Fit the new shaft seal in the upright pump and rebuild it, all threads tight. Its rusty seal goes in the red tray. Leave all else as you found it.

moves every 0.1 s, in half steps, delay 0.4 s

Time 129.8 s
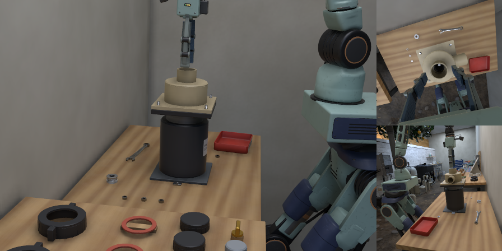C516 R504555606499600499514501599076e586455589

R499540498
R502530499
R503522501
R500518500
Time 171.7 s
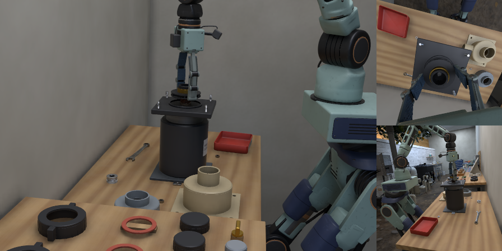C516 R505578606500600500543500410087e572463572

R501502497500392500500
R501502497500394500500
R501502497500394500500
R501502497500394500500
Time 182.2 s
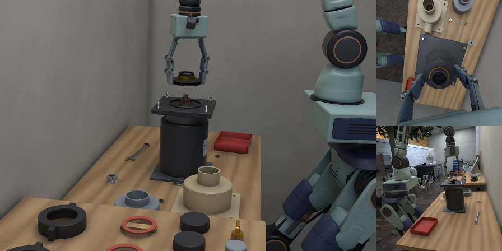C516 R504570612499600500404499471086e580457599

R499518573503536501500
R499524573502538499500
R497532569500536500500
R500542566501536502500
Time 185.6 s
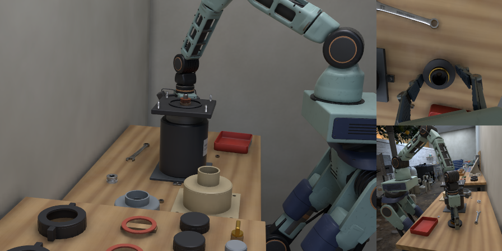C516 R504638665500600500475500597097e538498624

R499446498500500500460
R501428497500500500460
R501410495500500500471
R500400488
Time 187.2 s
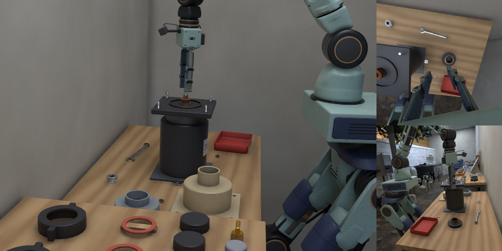C516 R504580648499600501474499597048e565464602

R501490401
R502502410
R501516427
R501530455
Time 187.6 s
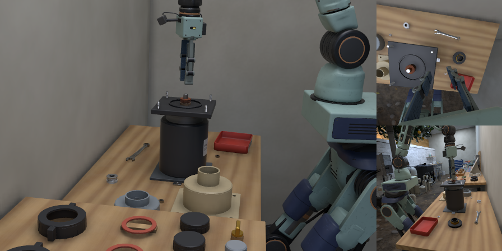C516 R504571628499600501474499597048e574459594

R500534477
R499522491
hold
hold
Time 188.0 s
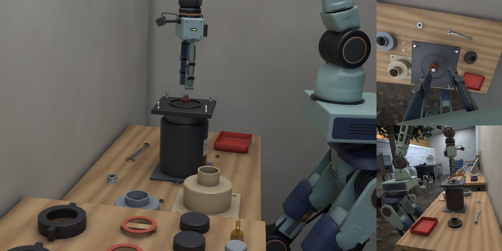C516 R505572609499600501474499597048e578457589

hold
R499514503
R499528503
R498530501
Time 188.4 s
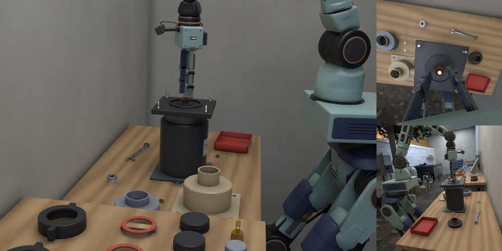C516 R505577605499600500474500597048e576458588

R498522501498500501500
R501512502
R500504500
hold
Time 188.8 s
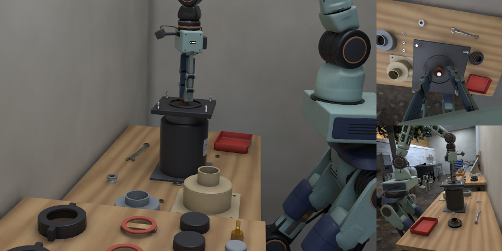C516 R504580606500600500474500597048e575459588

R502500499500500500460
R501500502500500500460
R500500500500500500460
R500500500500500500460
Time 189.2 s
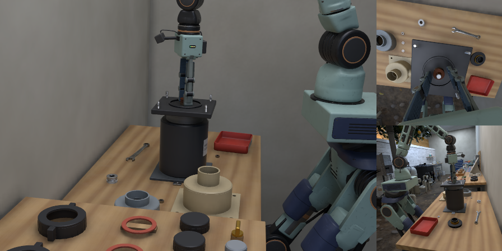C516 R504583606499600499474500597048e573460588

hold
hold
hold
hold
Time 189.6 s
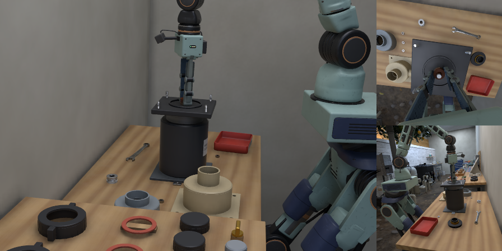C516 R505583606499600499474500597031e573460588

R500498500500546500500e499502482
R500496500500592500500
R499494498500610500500
R498494501500610500500
R498492501500610500500
R500490500500602500500
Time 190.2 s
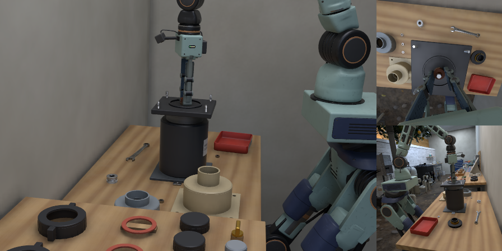C516 R505583606499600499487501599031e573460587

R500482500500566500500
R500474500500524500500
R501468502
R500466500
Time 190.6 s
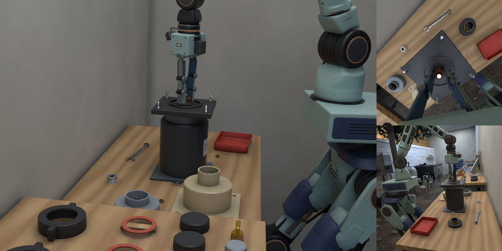C516 R504582606499600500563501577031e572461581

R500458500
R501456502
R507452508
R509452515
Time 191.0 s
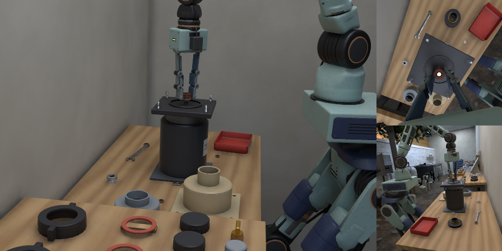C516 R504578606500600500583501555031e574460580

R518468526
R526490540
R537510557
R544526569
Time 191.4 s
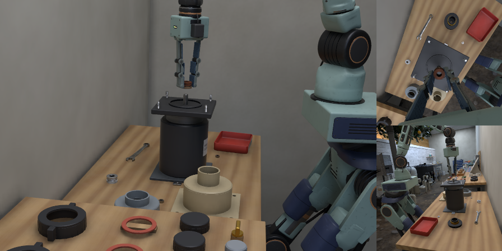C516 R505569607499600500583501556031e579458582

R549542573e493502511
R546552573
R546560573
R546560573
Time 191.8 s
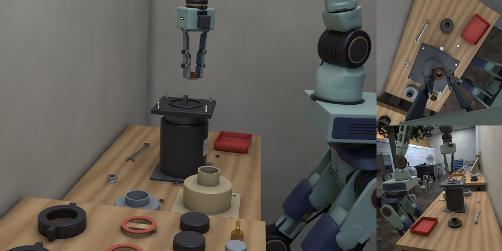C516 R510565615499600500583501556031e584455586

R547562570
R545566571
R544568569
R543568568
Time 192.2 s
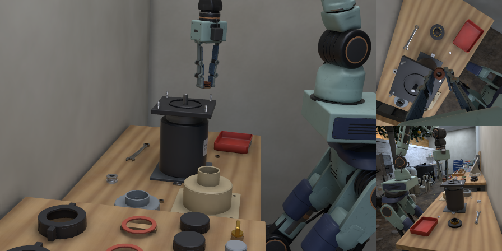C516 R521576631499600499583501556031e580456589

R542566566
R542568566
R541572564
R539574561
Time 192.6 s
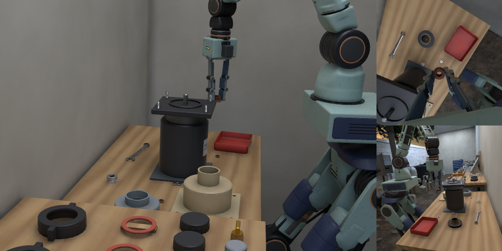C516 R531591646500600499583501556031e571461596

R536576556
R530572545
R520564533
R510548517
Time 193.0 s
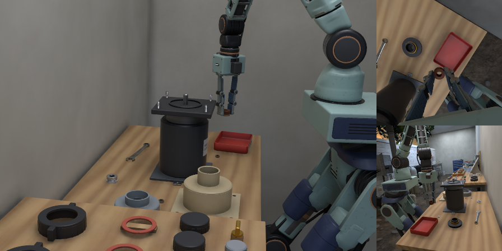C516 R540606661500600499583501556031e562468610

R504524507
R501506502500500500500
hold
hold
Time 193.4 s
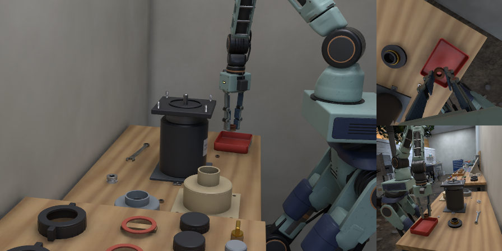C516 R547622671500600499583501556031e556477626

R507518508
R514538515
R513542513e491528531
R507534508e492524521
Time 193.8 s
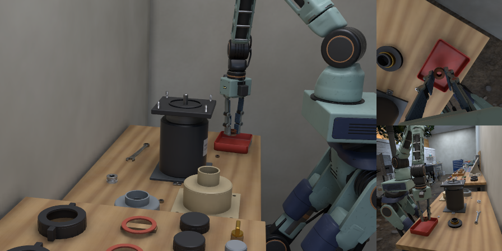C516 R547625671499600499583501555031e556479629

R501524502e496516516
R500520500
R500512500
hold
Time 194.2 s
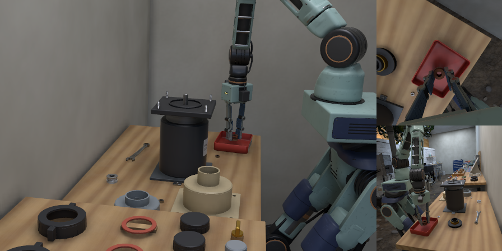C516 R549632674500600499583501555031e555484634

hold
hold
R500500500500500500513
hold
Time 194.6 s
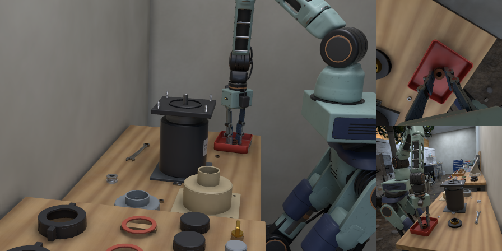C516 R549636674499600500583501555031e554486637

hold
hold
hold
R500488500
R500474500
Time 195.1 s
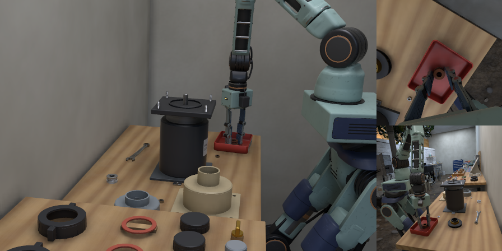C516 R549636674500600500583501555043e554486637

R497456499
R492442498500500500504
R475440494
R455444492
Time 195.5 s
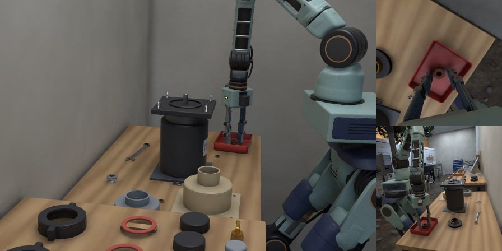C516 R549634674499600499583501555044e554486636

R427452488
R409462485
R401474483
R394482482
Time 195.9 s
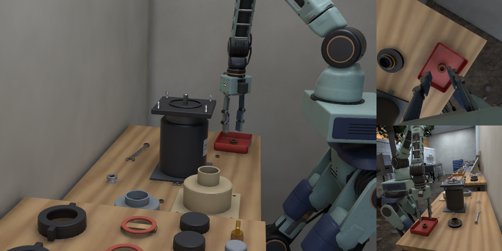C516 R546622673499600500583501555048e556479628

R391488482
R394492480
R392494476e463536469
R396496471
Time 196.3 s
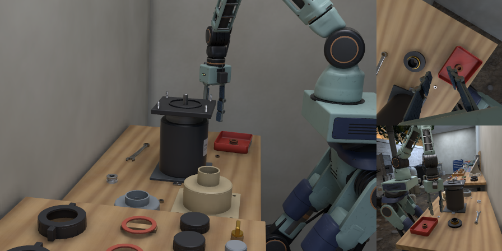C516 R526614670500600499583501555048e551479617

R397496464501500502500
R400494458
R408494448
R411494437
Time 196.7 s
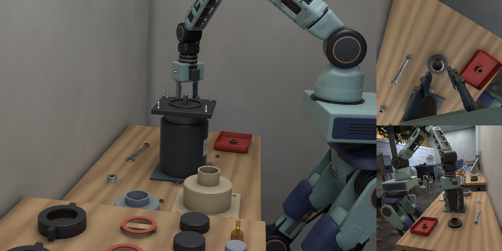C516 R503613665500600499583500556048e542486610

R424496429
R430494418
R440494412
R449496407
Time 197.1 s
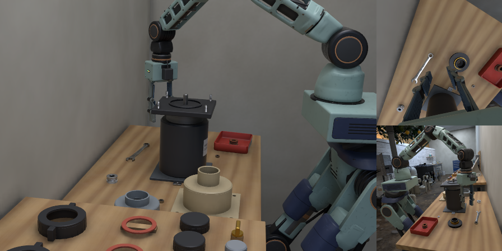C516 R482611655500600500583500555048e536494604

R459496401e497512444
R465496395
R472496395
R476500393
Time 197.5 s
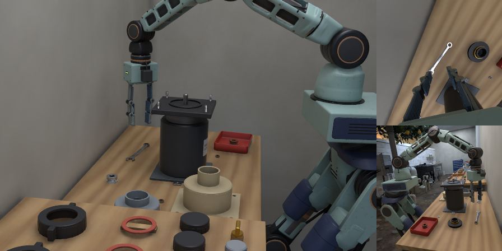C516 R467610637500600500583500555048e532499596

R477508395
R476516393
R478528401
R479540407
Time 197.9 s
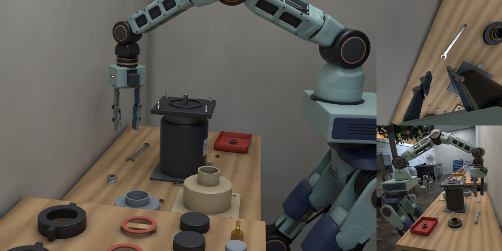C516 R460609615500600500583500555048e532501584

R484560423
R488572442
R492566467
R496552486
